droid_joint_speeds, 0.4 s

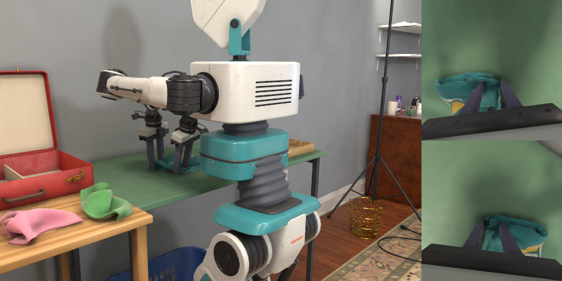R joints 80 1 -88 69 -107 92 54, 504 20 18, 8 -11 -99, 25 -96 13, 43. L joints 94 11 -108 115 -113 76 -55, 387 -13 20, 32 -4 -95, -24 96 -12, 48. Torso joints 316. Base. Camera -720 856 421, 72 -67 -20, -68 -73 0

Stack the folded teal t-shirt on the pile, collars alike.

[0.02, -0.03, -0.05, -0.02, -0.03, 0.05, 0.02, 0.80, -0.02, 0.04, 0.00, 0.03, -0.09, -0.07, 0.03, 0.80, 0.000, 0.000, 0.000, 0.000]
